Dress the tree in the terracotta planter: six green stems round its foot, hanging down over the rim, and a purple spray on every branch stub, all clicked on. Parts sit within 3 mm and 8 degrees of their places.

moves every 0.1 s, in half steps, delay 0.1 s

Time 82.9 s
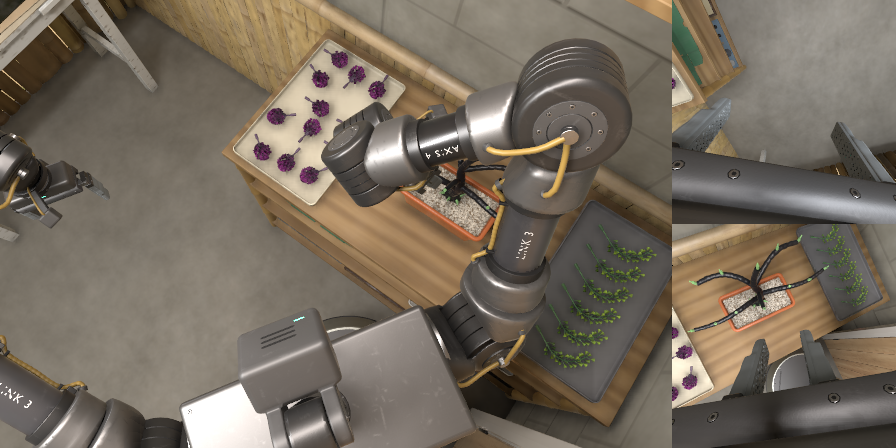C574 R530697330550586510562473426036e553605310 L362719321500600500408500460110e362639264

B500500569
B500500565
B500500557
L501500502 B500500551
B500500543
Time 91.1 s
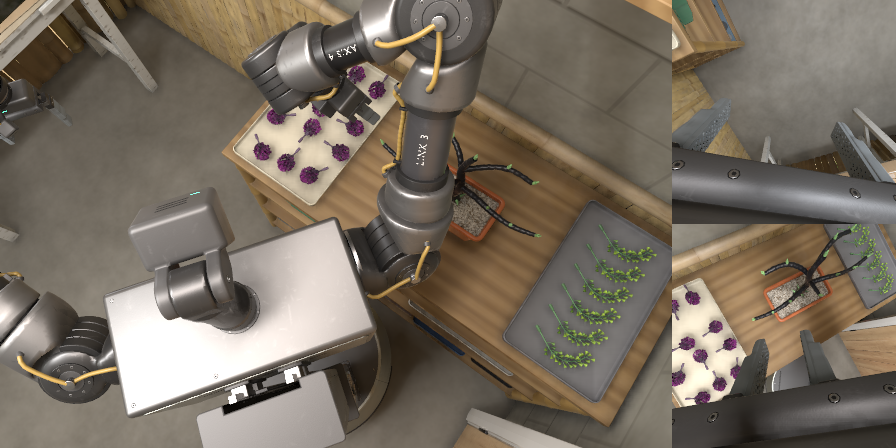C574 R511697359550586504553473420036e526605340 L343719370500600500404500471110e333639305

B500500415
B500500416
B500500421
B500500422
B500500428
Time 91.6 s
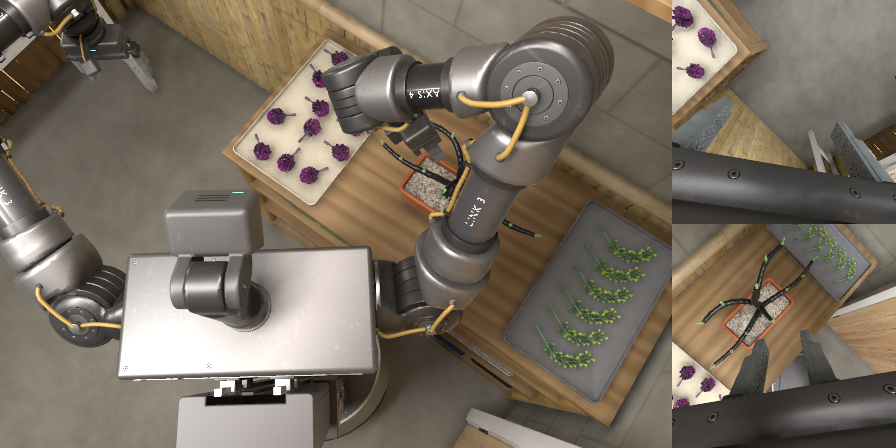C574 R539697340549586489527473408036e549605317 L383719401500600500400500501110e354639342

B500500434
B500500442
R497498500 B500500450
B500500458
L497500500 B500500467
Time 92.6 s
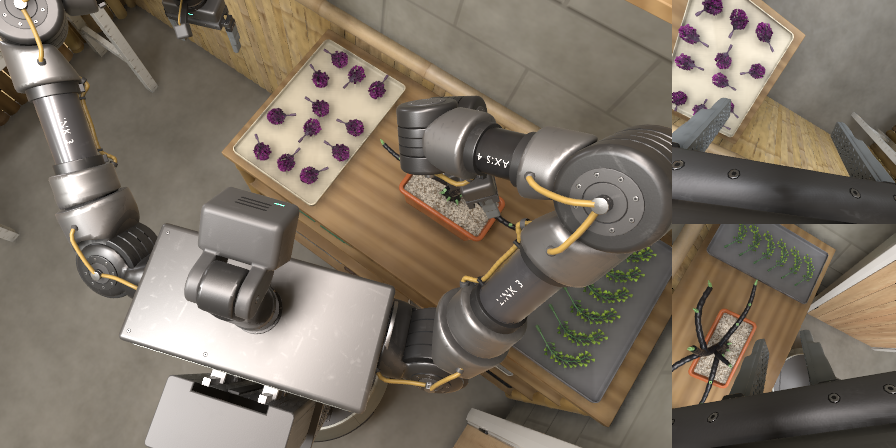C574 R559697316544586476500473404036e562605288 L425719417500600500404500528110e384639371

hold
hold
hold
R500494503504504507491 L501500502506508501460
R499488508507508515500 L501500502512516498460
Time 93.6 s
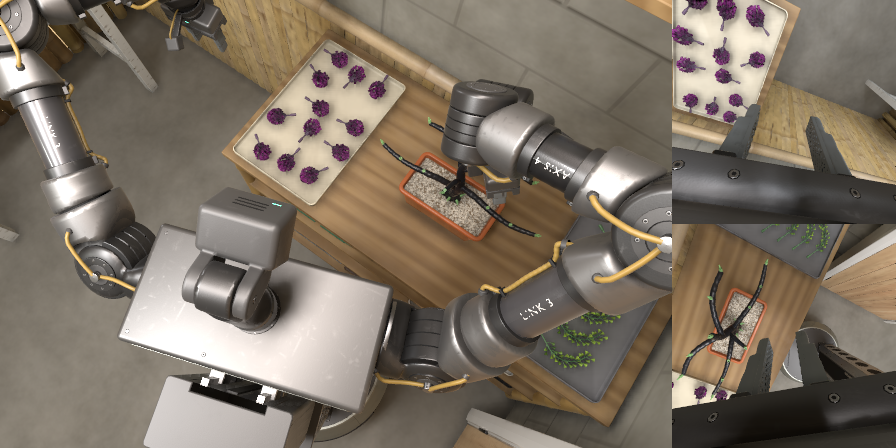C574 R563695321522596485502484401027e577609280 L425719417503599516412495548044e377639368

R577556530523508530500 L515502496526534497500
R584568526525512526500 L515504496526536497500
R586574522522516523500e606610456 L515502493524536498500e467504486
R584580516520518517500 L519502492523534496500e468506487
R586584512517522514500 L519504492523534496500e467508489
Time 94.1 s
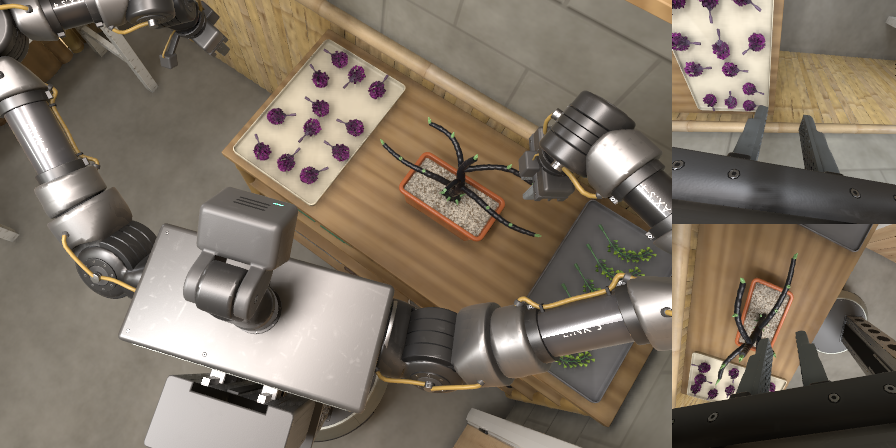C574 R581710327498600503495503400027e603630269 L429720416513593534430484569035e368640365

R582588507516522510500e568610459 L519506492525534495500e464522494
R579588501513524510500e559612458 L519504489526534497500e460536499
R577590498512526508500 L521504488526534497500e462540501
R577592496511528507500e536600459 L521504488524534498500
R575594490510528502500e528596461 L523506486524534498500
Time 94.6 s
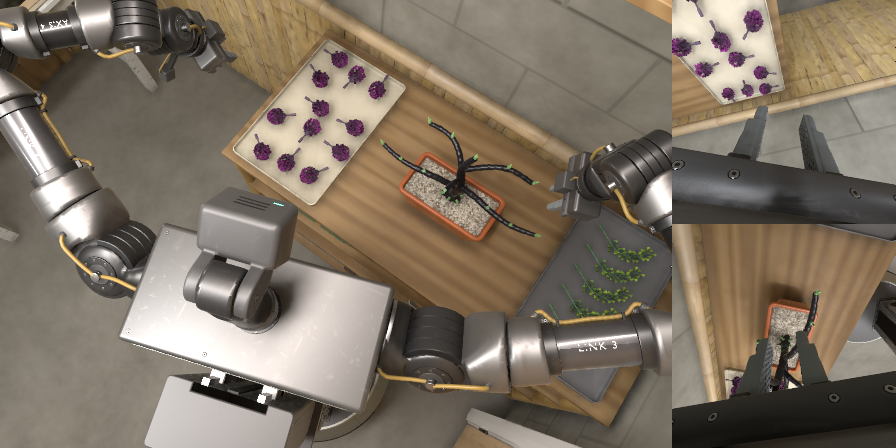C574 R601731328490598515475512404027e619655259 L434721414527584547451470582035e360646364

R575596484507530502500e523598459 L524506485524534498500
R570596481506532501500e517588457 L526506484524534498500
R568598475503534500500e510578463 L526506484523534496500
R561600467502534499500e505566462 L526508481525536495500
R557596463500534497500e503556463 L526506481525534495500
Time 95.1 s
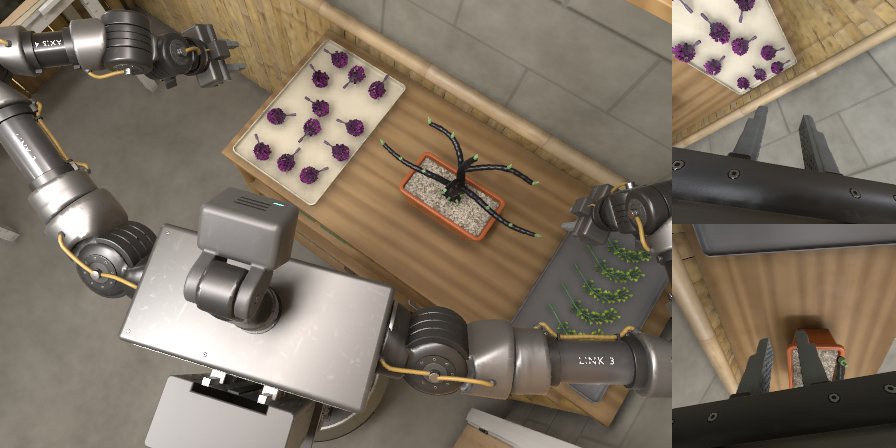C574 R618754324493597522451516414027e624677250 L440722410542574553474454585035e353653363

R551598452497536497500e500548466 L526508478526534497500
R543598443495538497500e498538470 L529506478524534498500
R533596431490540498500e497530471 L530506477524536498500
R521590422487540497500e494524474 L532506476526536497500
R505580412483538496500 L531510474526534497500
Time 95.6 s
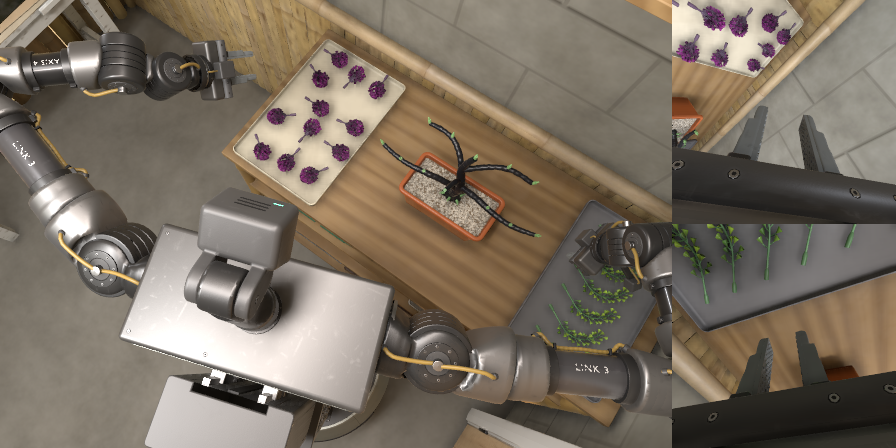C574 R629778310501598518427513433027e624688242 L447724405559562552497437578035e346663362

R489570405481536495500 L529510473526534497500
R471558397478532495500 L532510470524534498500
R457548393473530496500 L534510469524536498500
R448534397475524498500 L537510466526534497500
R443524407476518499500 L537510466526534497500
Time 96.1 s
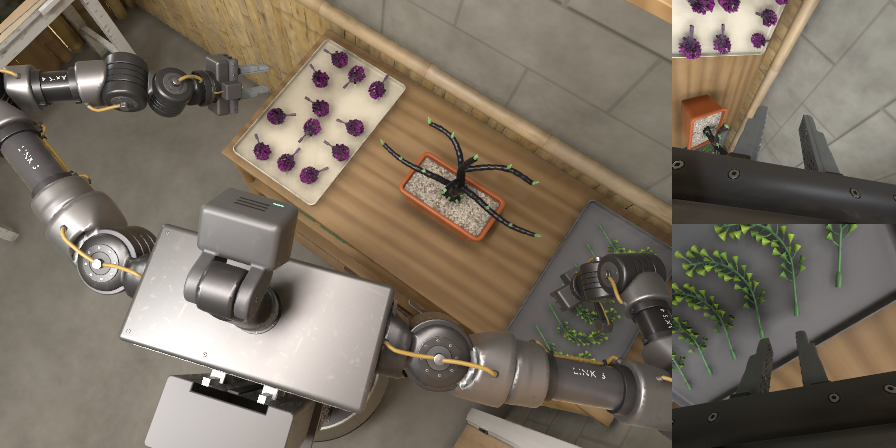C574 R623793287507600499412506454027e623692236 L455726398574550545516422561035e342674362

R446520426480512501500 L537512464526534497500
R455520443483508501500 L537512464526536497500
R474516469 L539512462526536497500e513526513
R490508488496502501500 L540512461524534498500
L542512457524534498500
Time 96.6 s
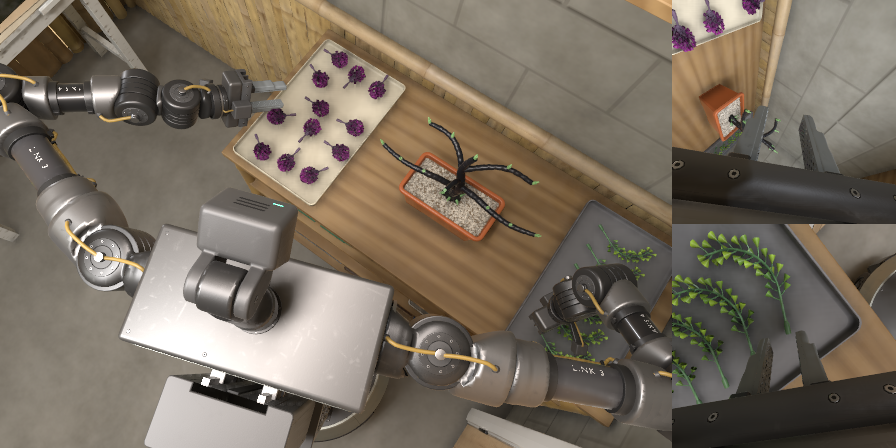C574 R613797273507599485408500461027e623693236 L464729390586540531528411537035e343683363

L542514454524534498500
L544514456526534497500
L542514457525534495500
L539512459525534495500
L533510462526534497500
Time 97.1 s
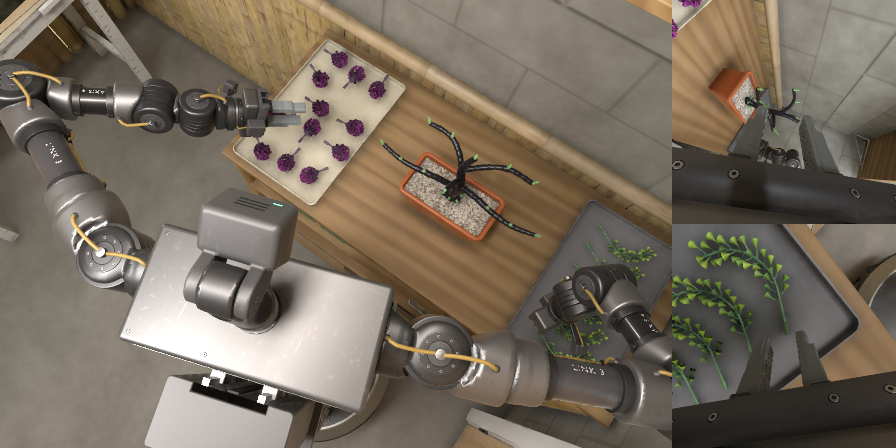C574 R613798273506599485408500461027e623693236 L474732380593534515532406512035e349689368

L526508468524534498500
L519506476522532498500
L510504484519526497500e516494510
L505502491514520498500
L502500496510512499500
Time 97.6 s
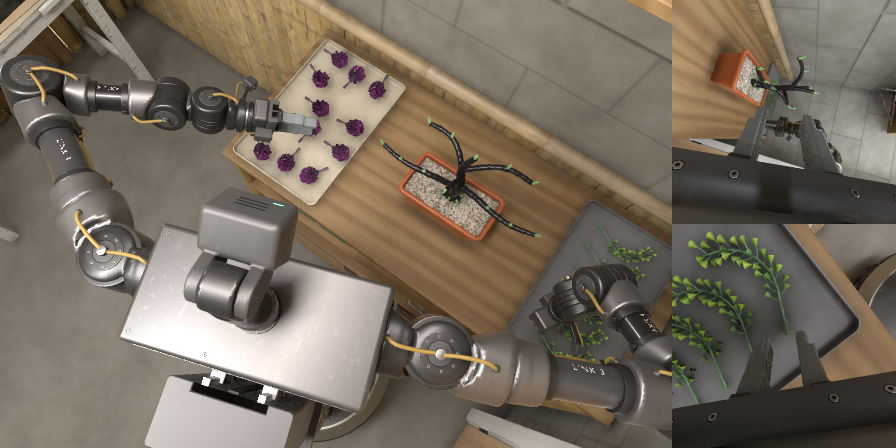C574 R613797273506599485408500461027e623693236 L480734373595530495529406484035e354691372

R499500498
hold
hold
hold
R497516497
R498532494
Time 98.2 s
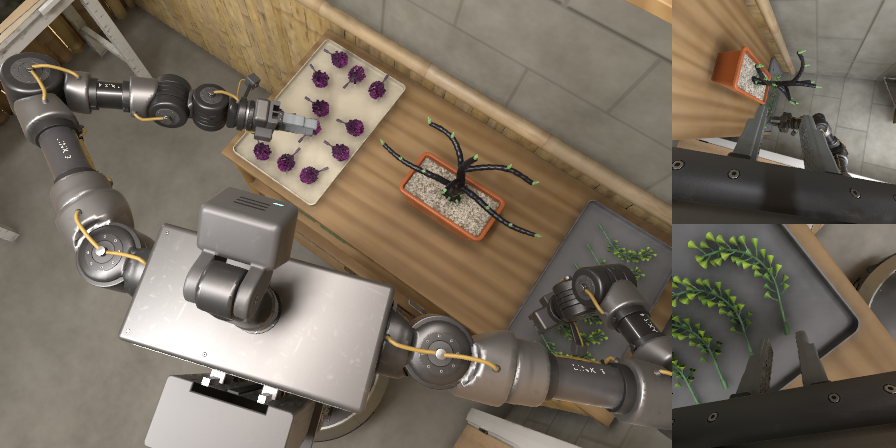C574 R613798273506599485408500461027e623692237 L480734373595530493528406480035e355690372

R498540491
R499536496
R499530496
R500524497e498510510
R500518497e498512504
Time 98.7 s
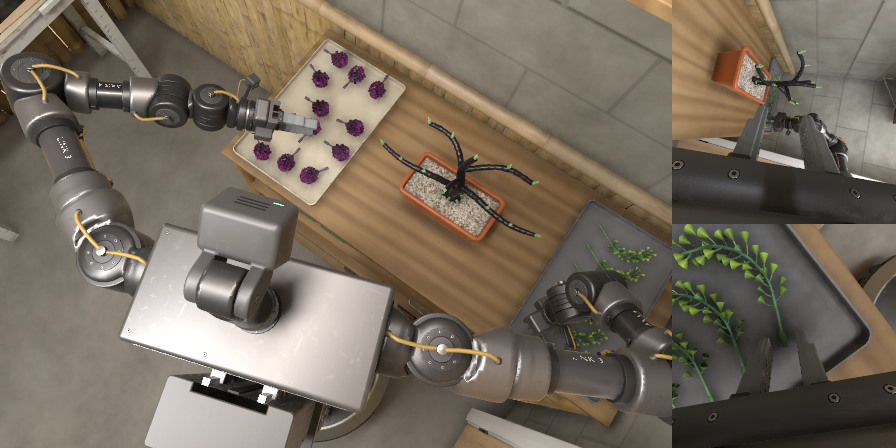C574 R613806271506599485408500461027e624693241 L480734373595530493529406480035e355690372

R500514497
R502508499
hold
R500500500
R500500500500500500473
hold
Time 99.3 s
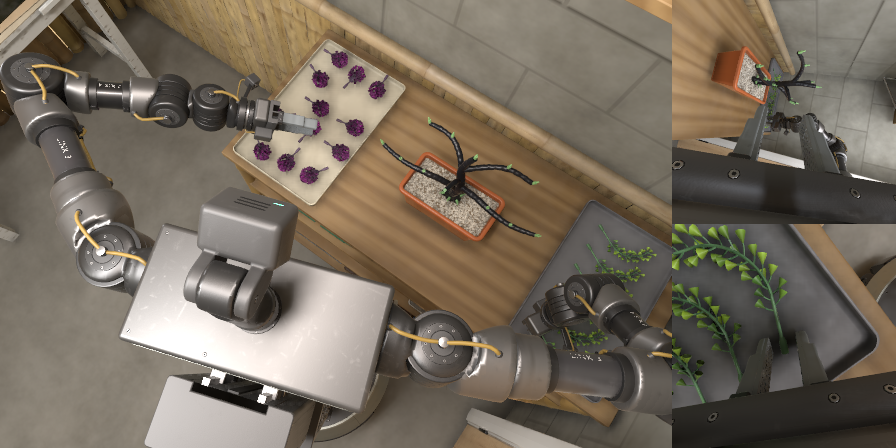C574 R613809271506599485408500461027e624695242 L480734373595530493529406480035e355690372

hold
hold
hold
hold
R497496500
R497476500
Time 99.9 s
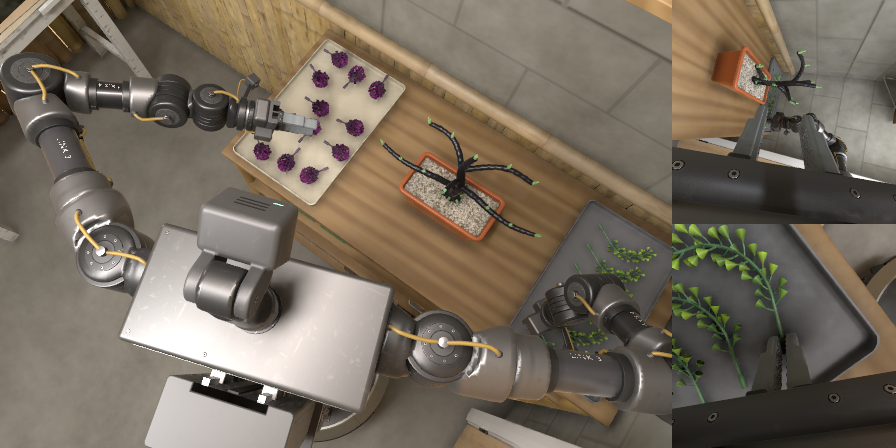C574 R613809271506599485408500461007e624695242 L480734373595530493529406480035e355690372

R498452504500504500500
R493432516499514506500
R487426532499524508500
R479430544499532514500
R473436552500536516500
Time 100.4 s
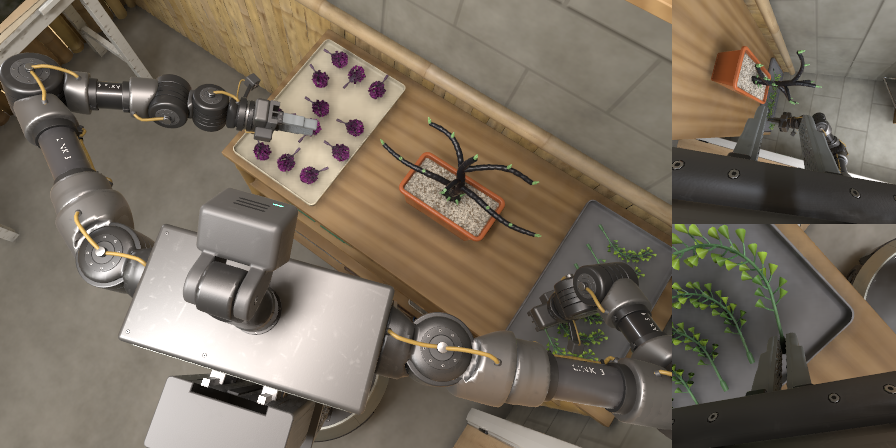C574 R612797274502599485405497468007e623693237 L480734372595530493528406480035e355690372

R465438555501538517500
R460438555503538519500
R457438554504538520500
R452436555504538520500
R448436559504536520500
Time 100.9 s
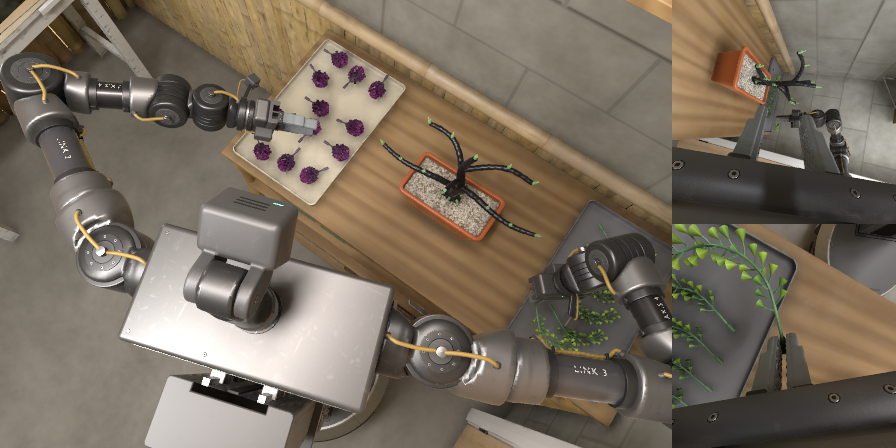C574 R603781287482598490402482501007e624691239 L480734373595530493528406480035e355690372

R444434560504536520500
R438432563505538519500
R433432564505538519500
R427430566507538520500
R424430569507536520500
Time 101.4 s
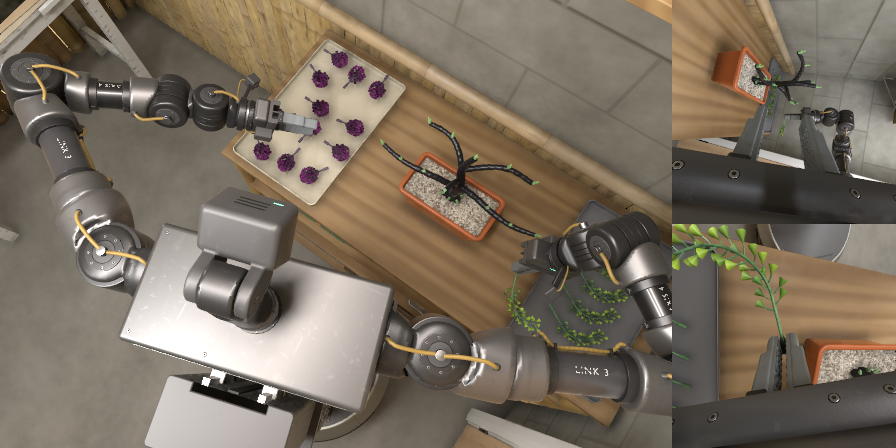C574 R588765302466594502410467529007e624688242 L480734373595530493528406480035e355690372

R422430568505536519500
R418432571504534517500
R417436569503532516500
R416442571502532514500
R414446572500532513500
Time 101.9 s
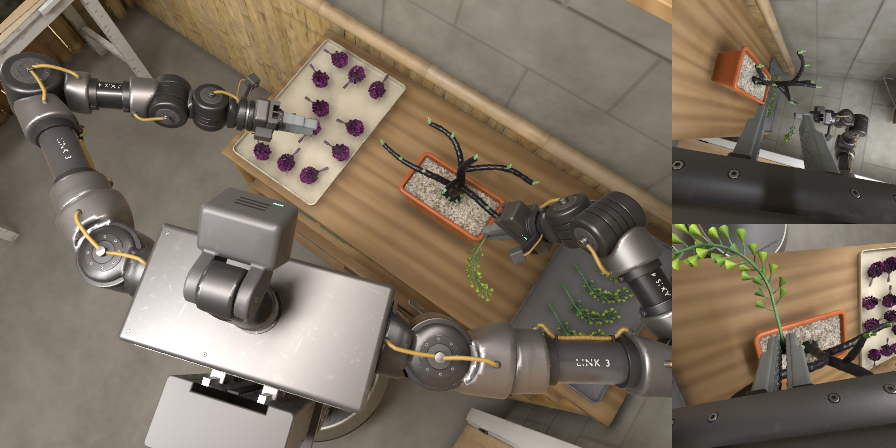C574 R569749319456588516427454551007e625685250 L480734373595530493529406480035e355690372

R413450573499530511500
R411456574496530511500e490466597
R411462574495528509500
R411470577492528509500
R409476579491526508500
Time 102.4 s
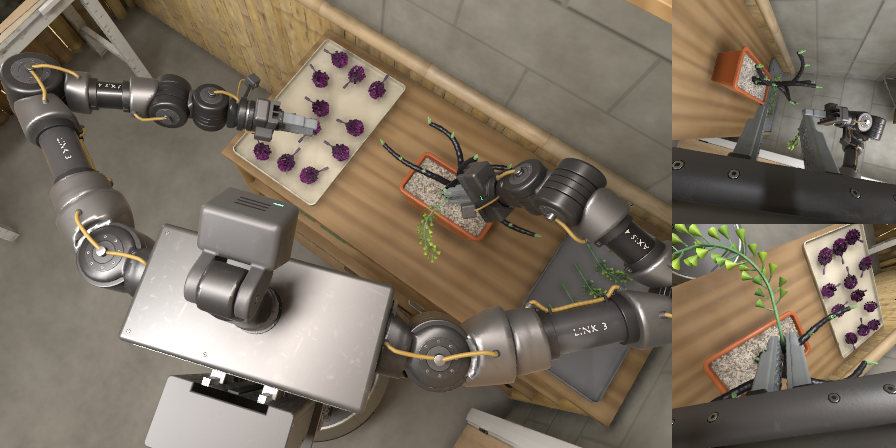C574 R550739334454585524444451567007e623678271 L480734373595530493529406480035e355690372

R411488580487528506500
R413494580484526506500
R415506582480528504500e429476630
R417514582477528504500
R423524580477528504500
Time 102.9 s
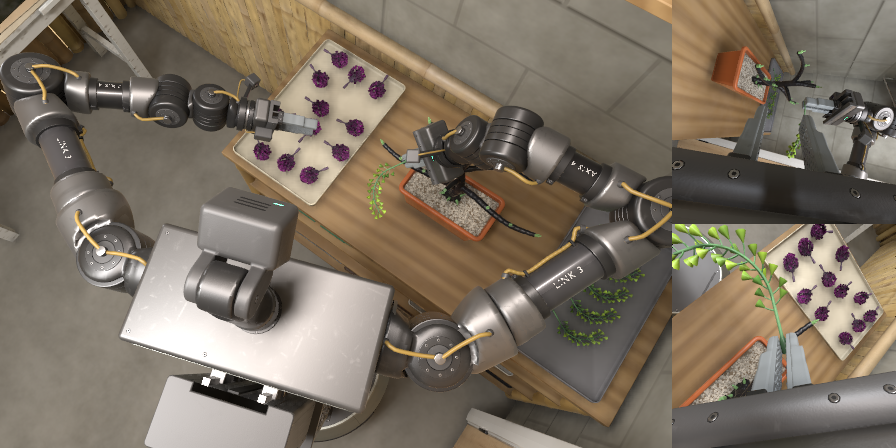C574 R527736355455586523465459584007e611672302 L480734373595530493529406480035e355690372

R429532577475530505500
R443534566475530505500
R458532553478530505500
R477524535485528504500
R488516520491524505500
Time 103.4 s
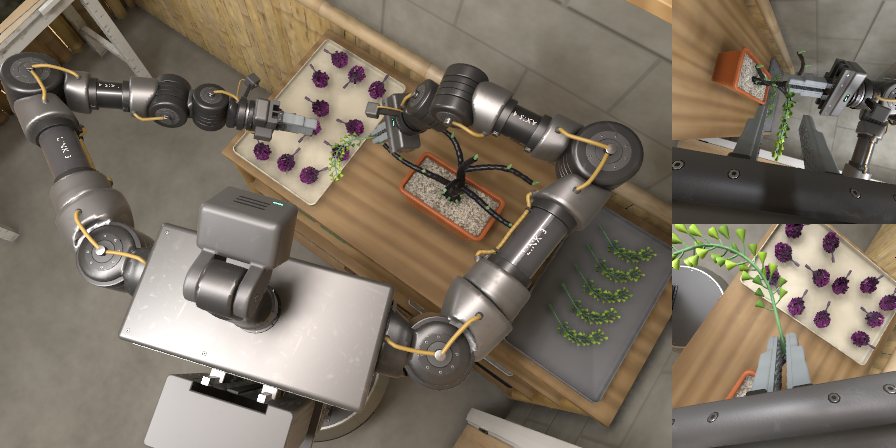C574 R512743372457589517488476596007e594674324 L480734373595530493529406480035e355690372

R496506508
R500502503498506501500
hold
hold
L526508499
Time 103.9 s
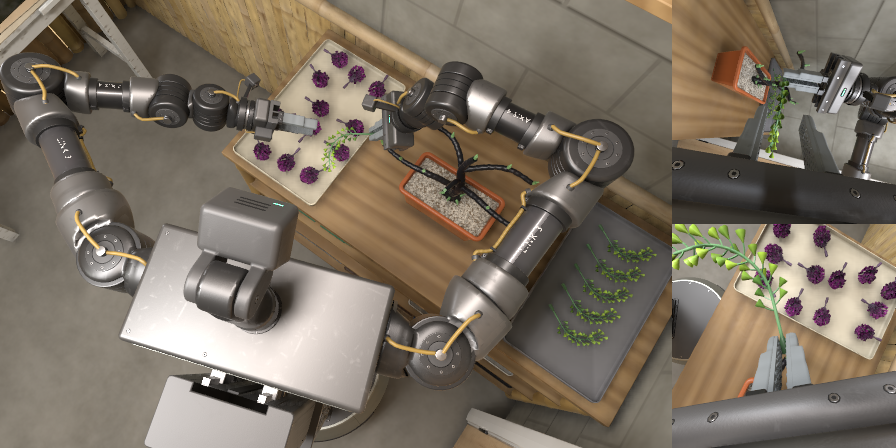C574 R512745374457588518497479598007e592676326 L480734373595530493529406480035e355690372

L551518499497502500500
L568524498
L567522502
L555518501
L544516497e548510520
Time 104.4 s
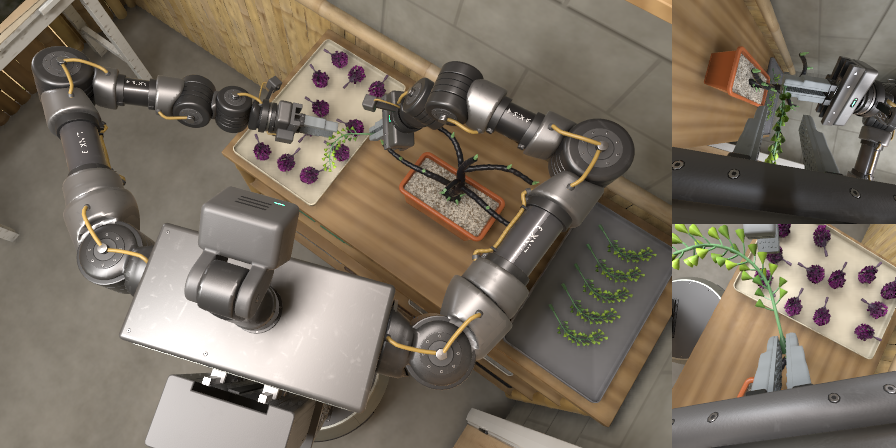C574 R512745374457588518497479598007e592676326 L492738373595530491528406481035e366693378

L536512496
L531508497
L527508498
L522508498
hold
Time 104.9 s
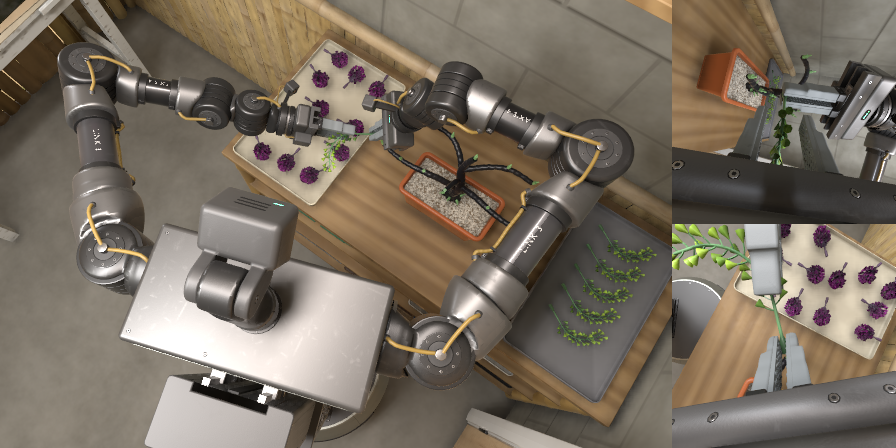C574 R512745373457588518497479598007e592676326 L501741372595530491528406481035e375696382

L504500499
hold
L500500500500500500493
L500500500
hold
L500500500500500500493
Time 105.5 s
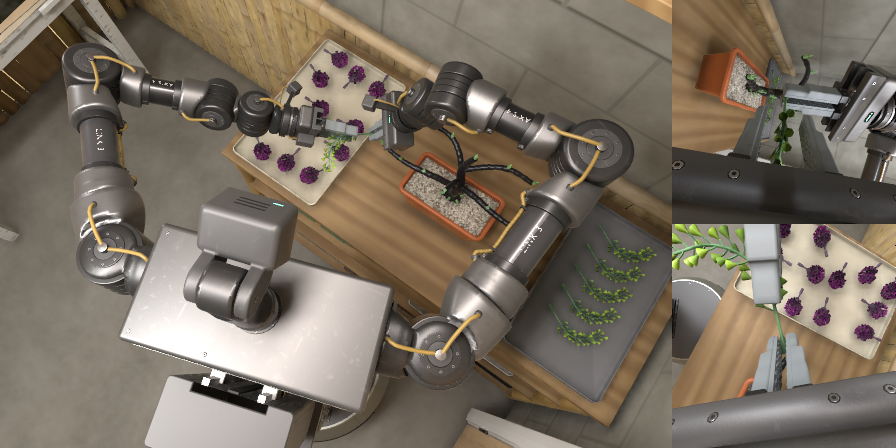C574 R512745373457588518497479598007e592676326 L502741372595530491528406481031e377697382

hold
L500500500500500500493
hold
L500498500500500500493
hold
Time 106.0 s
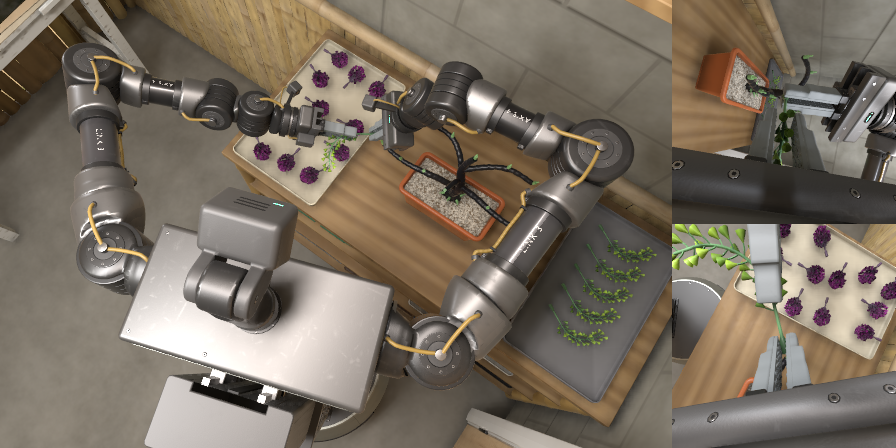C574 R512745373457588518497479598007e592676326 L502741372595530491528406481017e377697382

hold
hold
L500500500500500500494
hold
hold
R499500498500500500520
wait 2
R500500500
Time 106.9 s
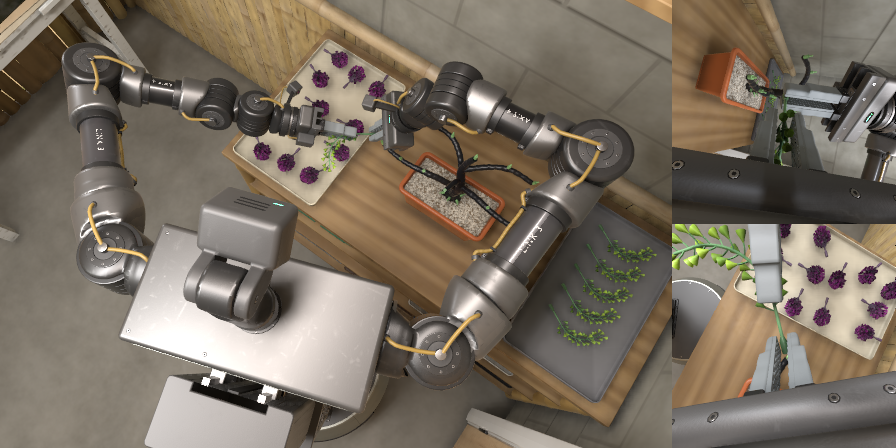C574 R512745373457588518497479598017e592676326 L502741372595530491528406481016e377696382

hold
hold
R507486496500498500500
R519464492502494499500
R528452490504486499500 L502502496506502501500
R529462488509474498500 L505506488514504504500
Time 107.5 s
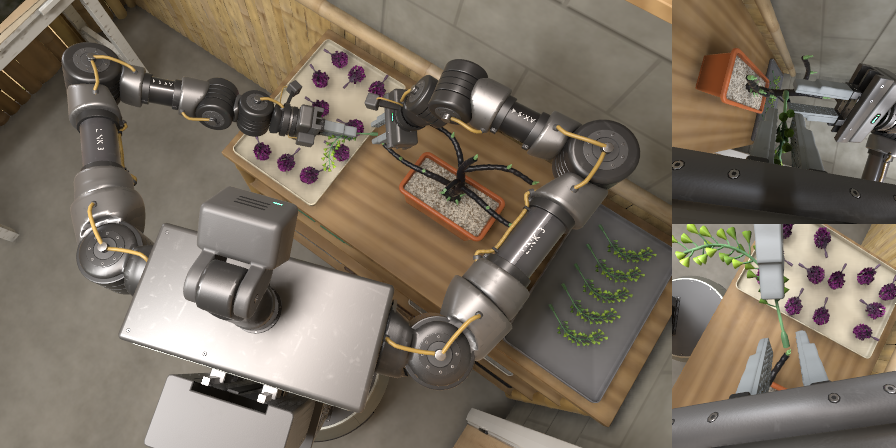C574 R514741373457589517495478597027e593675325 L502741372595530491528406481016e377696382

R524476491509464498500e511476483 L515518474524506506500
R523484494507458496500 L529534457532508510500
R523486496507458496509 L542550444537510510500
R526488494507458496500 L551558439540510511500e585522515
R529484494507458496500 L553560442540510511500e588524512
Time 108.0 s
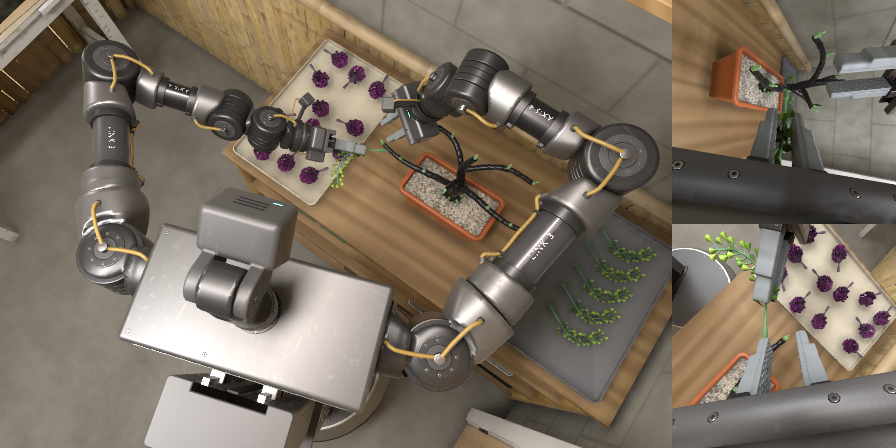C574 R520736371455589510465472590033e596669321 L508748363592538493532415458016e385698384

R530484493506458498500 L553558451540510511500
R532484494505458496500 L546552462540510511500
R532482494505458496500 L541546471542510509500
R533480493505458496500 L538542476542510509500
R536480490506458495500 L536536480542510509500
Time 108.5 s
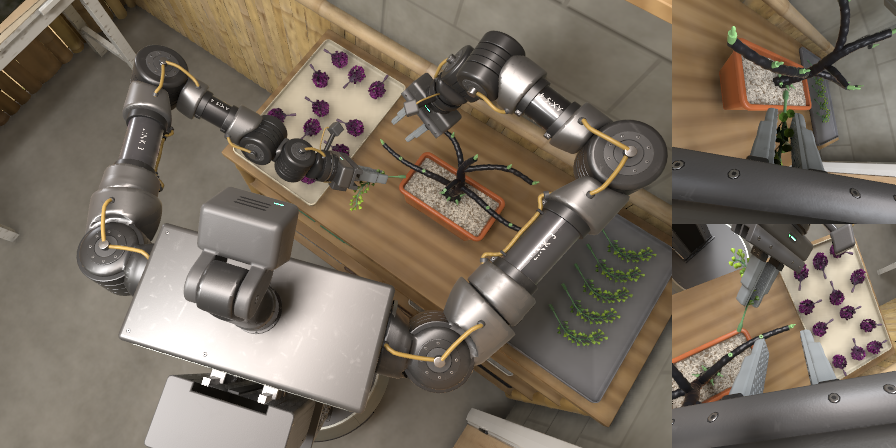C574 R527732369456590498436470571036e595664320 L519761353588547500533437430016e405704385

R539480488506458495500 L533532483542510509500
R539480488506458495500 L530528486542508509500
R542482488506458495500 L527526485542508509500e562506490
R541484489506458495500 L524524485542508509500e563500489
R541484487506460495500 L524522485540508511500
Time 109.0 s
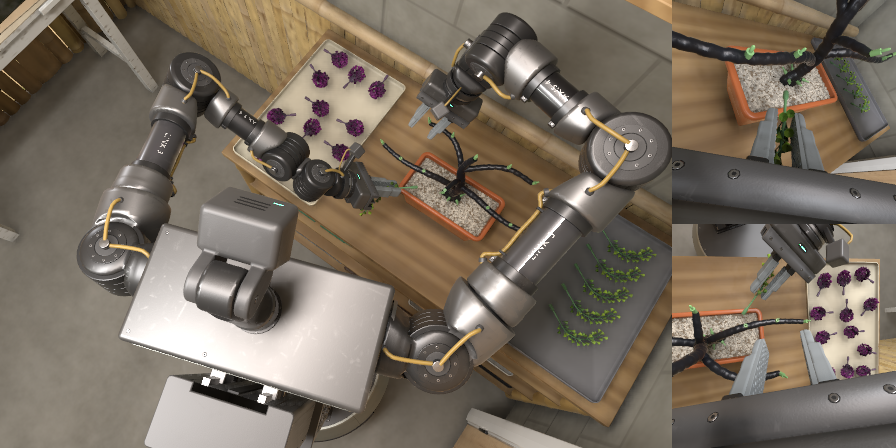C574 R537727367461592488415470543036e593656319 L527769349585552511531468410016e420708384

R541484487508458494500 L524520485539508509500
R541486487509458495500 L525518487533506509500
R540488485509458495500 L525518489529506507500
R540490485509460495500 L520512493519504505500
R540490485509460495500e488466486 L512506495510502502500
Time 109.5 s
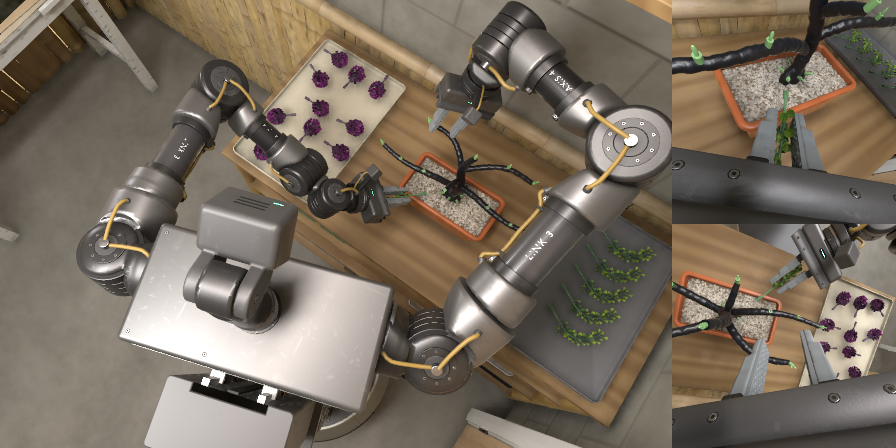C574 R547724363470594483405471509036e591649317 L533773346582553521526497404016e434708380

R540490485509458495500
R537492485509458495500
R537492485510458494500
R538496486510460494500
R538496486510460494500
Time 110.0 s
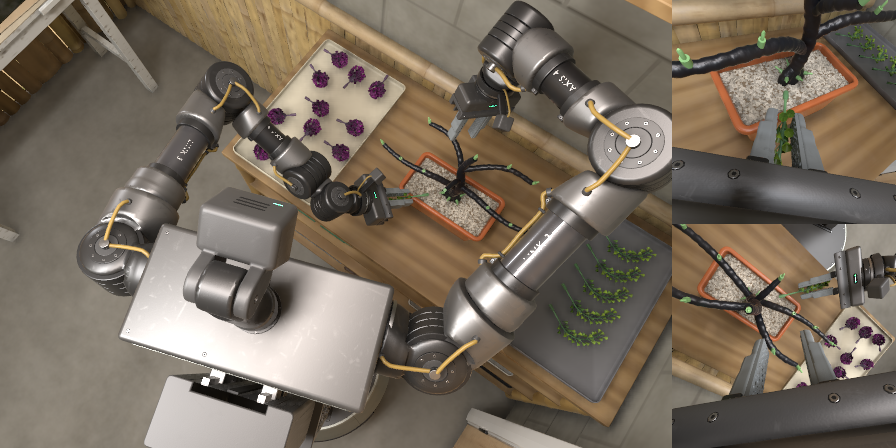C574 R556722360480596482406476474036e589642314 L534774346582553522526499403016e436709379

R537498485510460497500
R535498486510460497500
R535498486512460495500
R534500485512458495500
R534500485512458495500
